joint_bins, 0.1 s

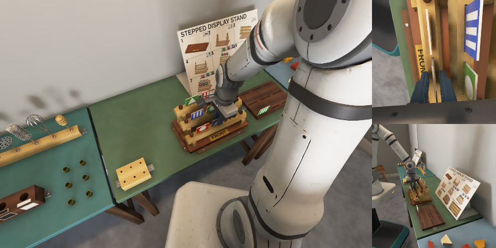R joints -17 13 133 0 34 69, 410 109 95, 0 0 -100, 79 61 0, 16. Torso joints 435. Camera -7 163 673, 54 10 -83, 18 -98 0

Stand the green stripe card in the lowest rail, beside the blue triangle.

132 125 125 128 134 124 38 128
